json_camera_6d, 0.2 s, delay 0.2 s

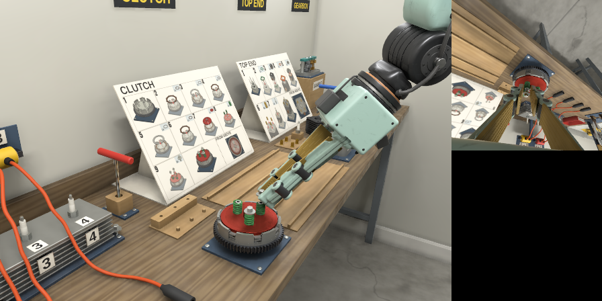R 88 77 678, -66 69 30, -5 36 -93, 19. Camera 1250, 2 -93 -36
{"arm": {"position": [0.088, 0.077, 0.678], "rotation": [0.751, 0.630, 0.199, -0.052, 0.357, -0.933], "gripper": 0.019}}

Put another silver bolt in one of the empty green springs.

{"arm": {"position": [0.088, 0.087, 0.682], "rotation": [0.750, 0.630, 0.199, -0.052, 0.357, -0.933], "gripper": 0.012}}
